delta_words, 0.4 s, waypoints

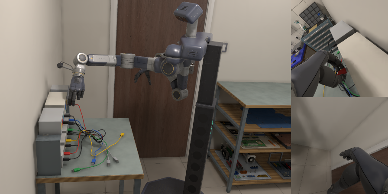R 33 700 2129, 0 100 0, -95 0 30, 96, tips 15 -12 123, 21 106 124, 4 106 125, -13 107 122, -28 104 102. L -340 612 1437, -10 99 -5, -15 3 99, 11, tips 15 -34 124, 24 -60 125, 7 -60 126, -10 -43 56, -22 -41 51. Base. Camera 834, 3 36 93, 100 -8 0

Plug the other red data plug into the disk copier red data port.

R right 0 L left 6 near 2 tipaway 0 close 11t502474489i498512496m499514494r500500500l500500500 B500500500
